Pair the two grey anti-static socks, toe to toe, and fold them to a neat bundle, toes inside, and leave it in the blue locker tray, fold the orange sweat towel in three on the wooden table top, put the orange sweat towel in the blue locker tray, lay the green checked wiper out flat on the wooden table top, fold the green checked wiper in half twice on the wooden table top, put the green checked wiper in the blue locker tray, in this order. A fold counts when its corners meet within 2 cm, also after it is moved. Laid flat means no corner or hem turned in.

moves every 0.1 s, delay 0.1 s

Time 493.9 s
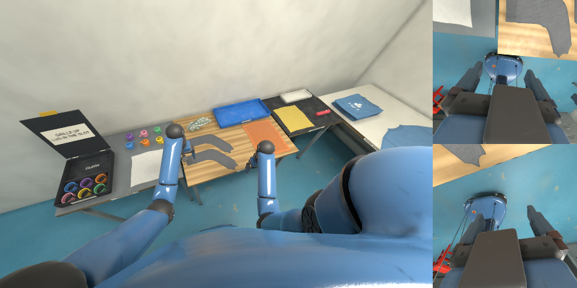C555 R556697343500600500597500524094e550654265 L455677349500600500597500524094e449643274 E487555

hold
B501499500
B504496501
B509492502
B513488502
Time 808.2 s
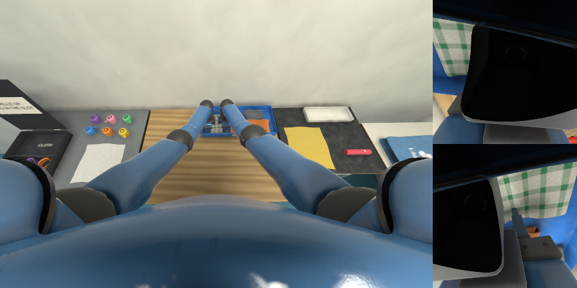C563 R513710386499600501497499600031e534616317 L486710384500600500503500400033e466621312 E500563

R500503500506500500500 L500503500507500500500
R500502498505500500500
hold
hold
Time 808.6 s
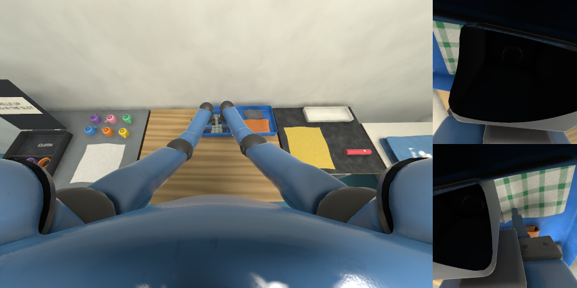C563 R513710386499600507497493600031e535624311 L486710384500600507503507400032e464626308 E500563

hold
L499503500501500500500
hold
hold
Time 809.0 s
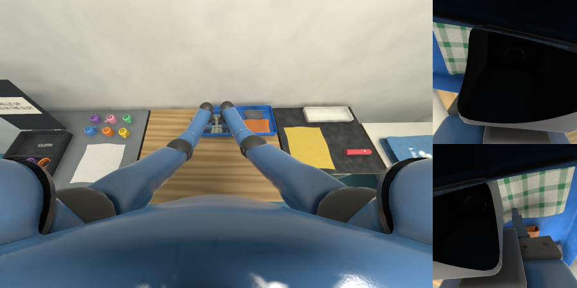C563 R513710386499600507497493600031e535624311 L486710384500600508503508400033e464627307 E500563

R500503504500500500490 L500503504500500500490
R501503508500500500490 L500503507500500500490
R501503507500500500490 L499503506500500500490
hold
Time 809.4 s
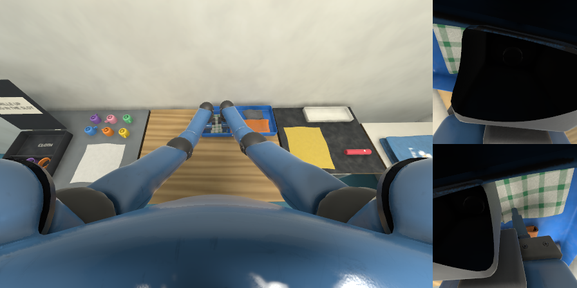C563 R513710388499600506497494600031e535621314 L486710385500600507503507400033e465625309 E500563

R500503501501500500490 L499502501500500500490
R500503500501500500490 L500502500500500500490
R500503500500500500490 L500502501500500500490
hold
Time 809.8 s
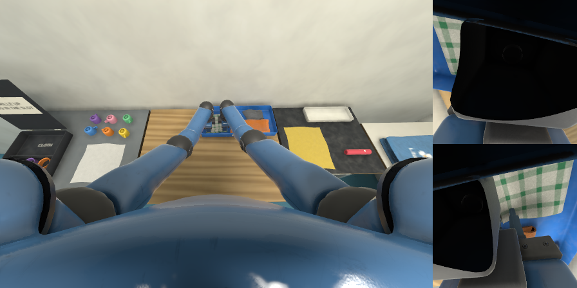C563 R513710388499600507497493600021e534620314 L486710386500600507503507400023e465624310 E500563

L499502501500500500493
R500503500500500500494 L499502500500500500493
R500503500500500500494
hold
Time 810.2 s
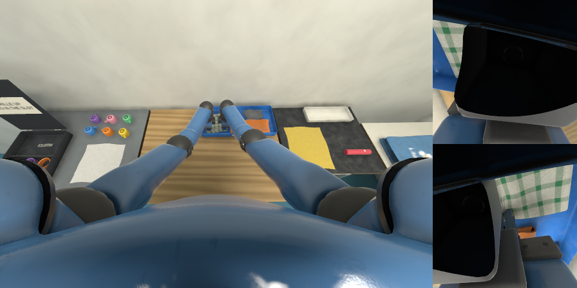C563 R513710388499600506497493600006e534620315 L486709386500600507503507400004e465624310 E500563

L499503500500500500500
hold
R501504499500500500490
hold
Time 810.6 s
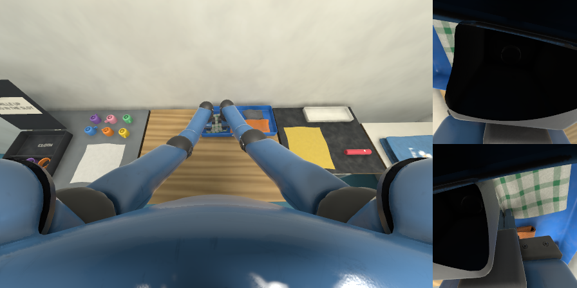C563 R513709389499600507497493600003e534620314 L486709386500600508503508400004e465624309 E500563

hold
hold
R500496501502500499500 L499494502503500500495
R500487504506500500500 L499484505506500500500
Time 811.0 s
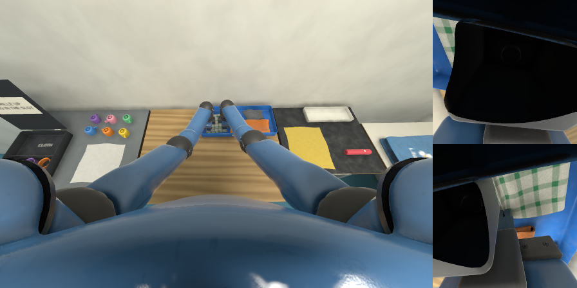C563 R513709388499600507497493600003e535622312 L486709386501600508503508400004e464626307 E500563

R500479508509500500500 L499477508508500501500
R501474510510500500500 L500473510510500501500
R501474510511500500500 L500474511511500500500
R501478510510500500500 L500478511509500500500
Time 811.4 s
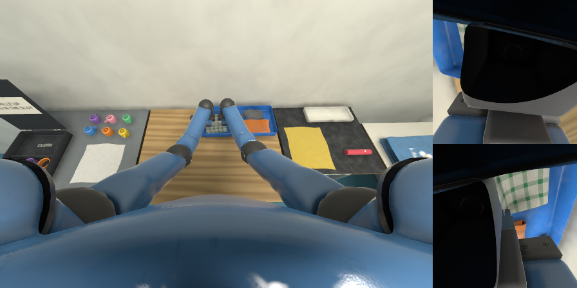C563 R513700392499598521497479598003e537630303 L486699389500598521503521402002e463632300 E500563

R500488507 L499487507506500500500
R500496503 L500496503
hold
hold
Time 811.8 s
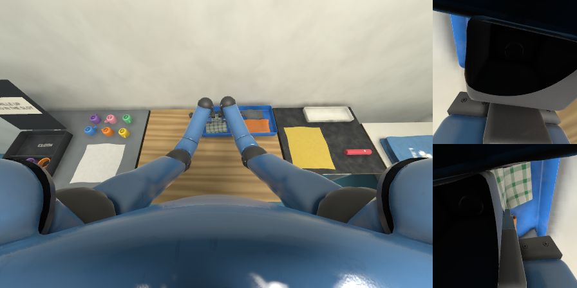C563 R513695394499596527497473596003e537631302 L486694392500596528503528404002e463633299 E500563

hold
R500500499501500500500
hold
L500499499
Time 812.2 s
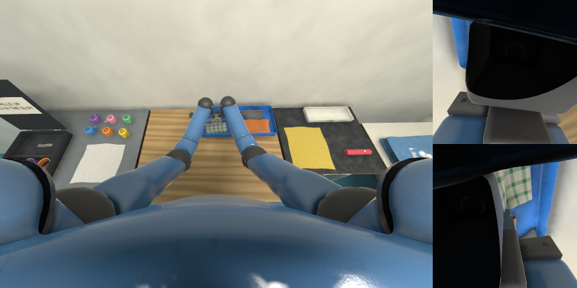C563 R513695394499596527497473596003e537632302 L486695392500596528503528404002e463633299 E500563

hold
R501500500
hold
hold
hold
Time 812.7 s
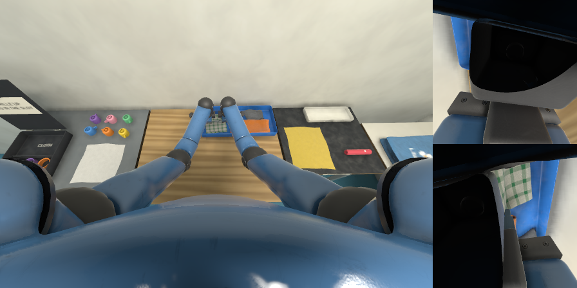C563 R513695394499596528497472596003e537632302 L486694392500596528503528404002e463633299 E500563

R498492507500499500500 L498492506500498500500
R496483516501497500500 L496483513501496500500
R494475523501494500500 L494475520501494500500
R493473527501493500500 L493473524501494501500
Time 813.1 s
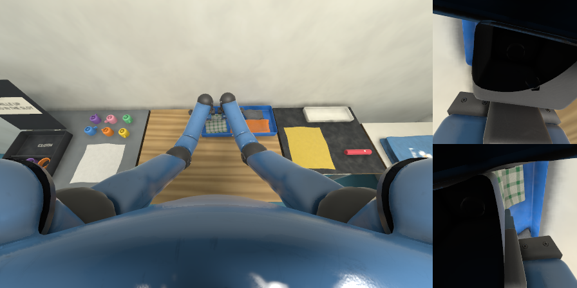C563 R511689400497596528493472596003e536627307 L484688397499596529508529405002e463630303 E500563

R493475531502495500500 L493475529502495501500
R494479533503498500500 L494479530503497500500
R496485528503499500500 L496485527503499500500
R498491519 L498490518
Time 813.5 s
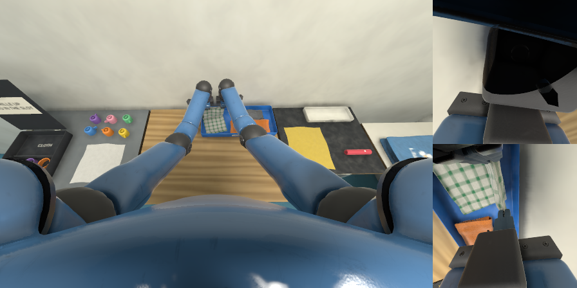C563 R509680413496595531488469594003e533613319 L482679409497595532512532406002e464620313 E500563

R500495498 L500494498
R503498478 L502497478500500500500
R505510463 L504508464
R505521458501500500500 L505521459501500500500
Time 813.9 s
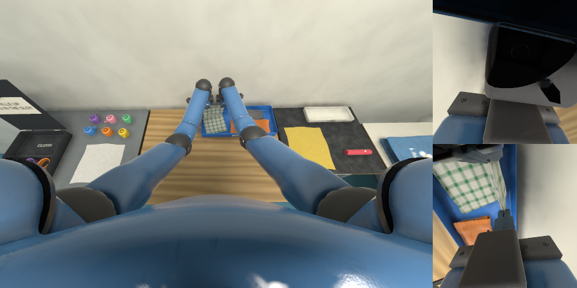C563 R510681407496595531488468594003e535622311 L483679402497595532512532406002e463627306 E500563

R504532462503500500500 L505533463503500501500
R503538469504500501500 L503539470505500501500
R503535477504500501500 L502536478505500501500
R502527484504500501500 L502528484504500500500
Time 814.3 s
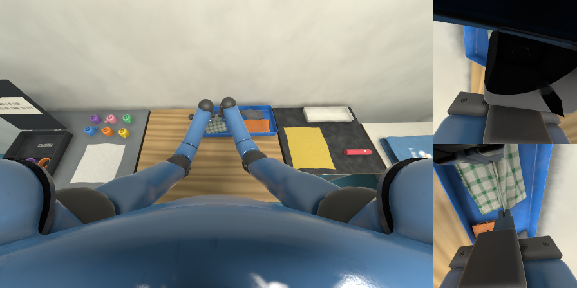C563 R511695393495593536488463592003e539636296 L484694389495593538512538408002e462638291 E500563

R501515491503500500500 L502515491
hold
L500500499
R500500500
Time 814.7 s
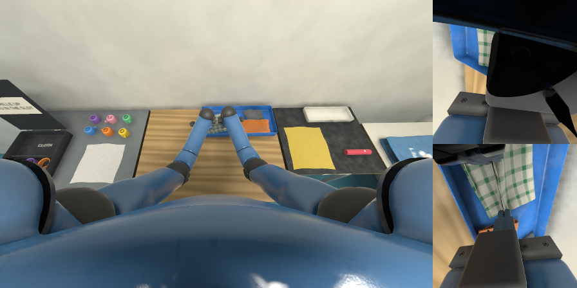C563 R512699391495592539488461591003e539638292 L485698387496592539512540409002e461640288 E500563

hold
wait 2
R501499499
hold
hold
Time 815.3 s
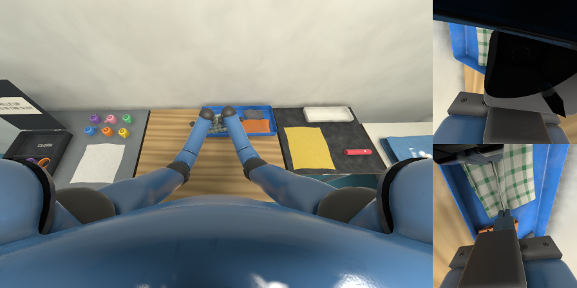C563 R512699390495592539488461591003e540639292 L485698387496592539512539409002e461640288 E500563

hold
R500505498500501500500 L499504496499500500500
R500510495500500500500 L499508491
R500512495500495500500 L500512490498495500500
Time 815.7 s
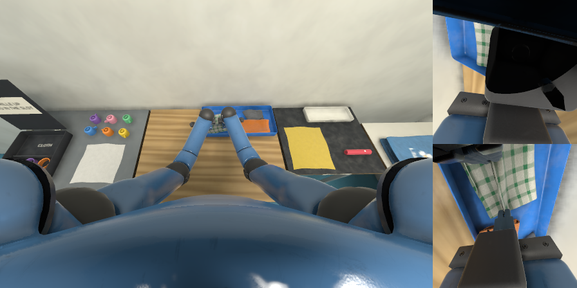C563 R512701389495592538488461591003e540639291 L485700385496592538512538408002e461641287 E500563

R501512496500490500500 L501513492498490500500
R501513497500492500500 L501514495499491500500
R501512498501496500500 L501513497500495500500
R501507499501498500500 L501507499
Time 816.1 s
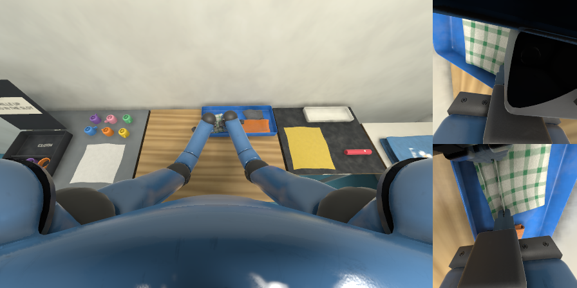C563 R512707388491592538479461590003e541640290 L485706382492593536522537410002e462640287 E500563

R500502500500499500500 L500502499
hold
hold
hold
hold
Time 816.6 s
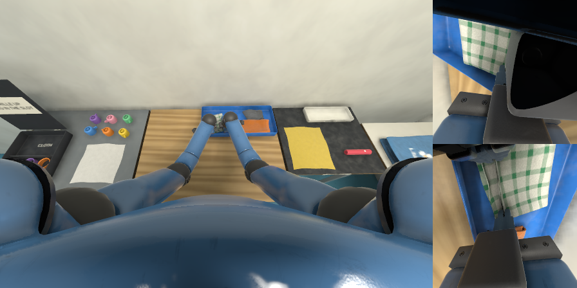C563 R512708388490592538478461589003e541639291 L485707382492593536522537410002e462640287 E500563

R501499500500500500520 L500500500500500500511
hold
R500500499
hold
hold
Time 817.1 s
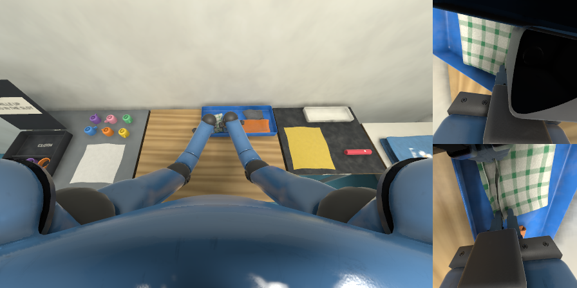C563 R512708388490592538478461590023e541640291 L485707382492593536522537410013e462640287 E500563

hold
R500498499 L500498499
R501493494499500500500 L501494496499500500500
R503488488498500499500 L502488493497500499500
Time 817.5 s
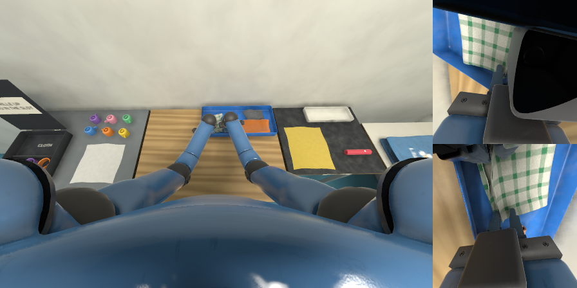C563 R512706387490592537478462590023e541640289 L485706381492593535522536409013e462641286 E500563

R504483485493500498500 L503482489495500499500
R504478487488501498508 L502477487492501498516
R506474494485505497500 L499474489487505497500
R507474500484508497500 L495474492485508498500
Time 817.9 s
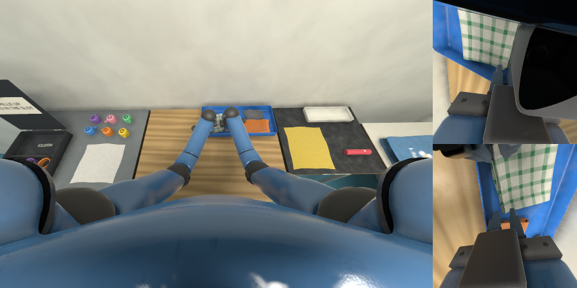C563 R514697382495597523480476595023e541639293 L486696377496597523520524405013e461640288 E500563

R505483502489506498500 L496483496489506498500
L499495499
L500499500499501500500
hold
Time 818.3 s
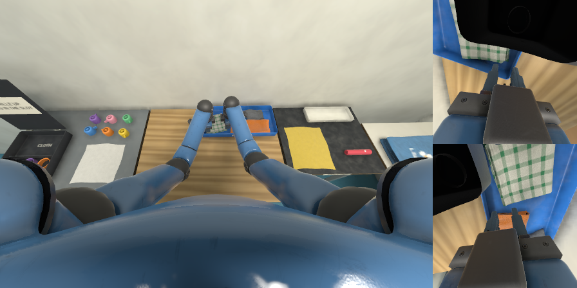C563 R516693382497599514485486598031e540635297 L485692375499599514515514402029e461638291 E500563

L500499499
hold
hold
hold
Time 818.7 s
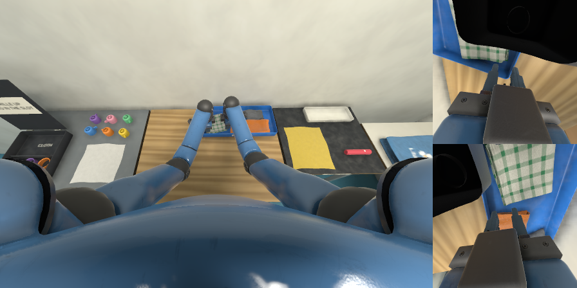C563 R516693382497599514485486598031e540635297 L485692375499599514515514402029e461638291 E500563

hold
R508494489500502500540 L492496490501501500540
R516490477501503500500 L484491480
R522487468502503500500 L477487472502502500500
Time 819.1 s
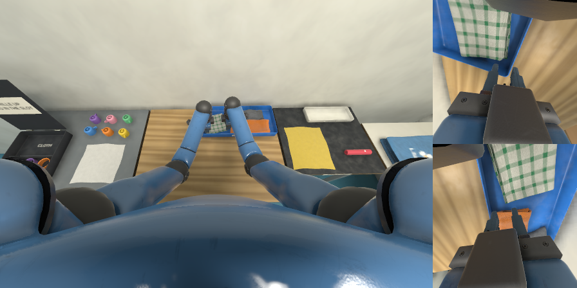C563 R519691377498599514487486598033e542639292 L482690371499599515514515402038e459641286 E500563

R527484463502503500500 L473484467502504501500
R529483460501503500500 L472484465501504501500
R529484460501503500500 L471484466501503500500
R529485461502504500500 L471485467502503500500
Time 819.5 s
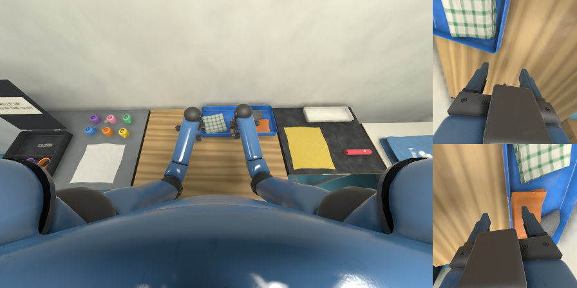C563 R531684361498598517491482598071e548647276 L470683357499598518509518402069e452648272 E500563

R529484461501504500500 L471485467502504501500
R528484461501504500500 L471484466501504501500
R527485463501503499500 L473485468501503500500
R522488470501502499500 L478488474501502500500
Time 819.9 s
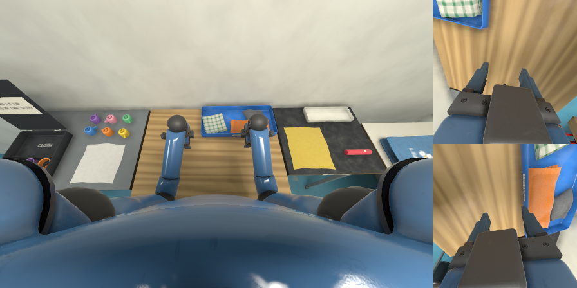C563 R542678346499598520497480598071e552650263 L459677344500598521504521402069e449650260 E500563

R516491478501502500500 L484492481500502501500
R509495489 L492496490
hold
L499500501500500500500
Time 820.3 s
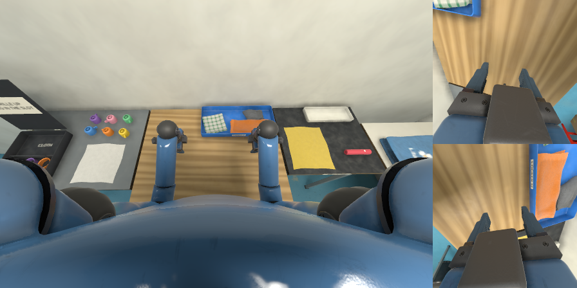C563 R548674339499598521499479598071e554651254 L453674337500598521501521402069e447651253 E500563

hold
hold
R500500499
hold
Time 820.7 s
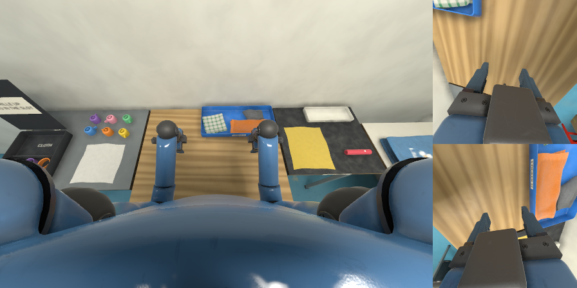C563 R548675339499598521499479598071e554651254 L453674337500598521501521402069e447651253 E500563

hold
hold
hold
hold
hold
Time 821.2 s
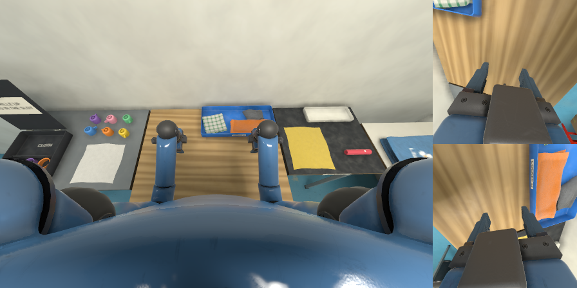C563 R548675338499598521499479598071e554651254 L453674337500598521501521402069e447651252 E500563

hold
hold
hold
hold
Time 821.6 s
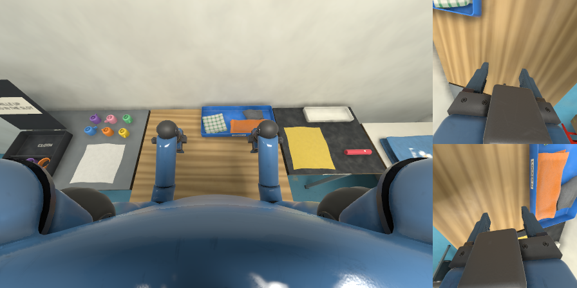C563 R548675338499598521499479598071e554651254 L453674337500598521501521402069e447651253 E500563

hold
hold
hold
hold
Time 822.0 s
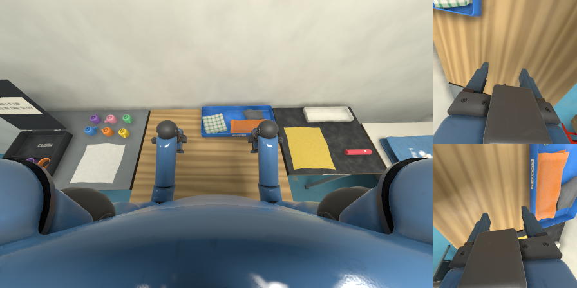C563 R548675338499598521499479598071e554651254 L453674337500598521501521402069e447651253 E500563

done
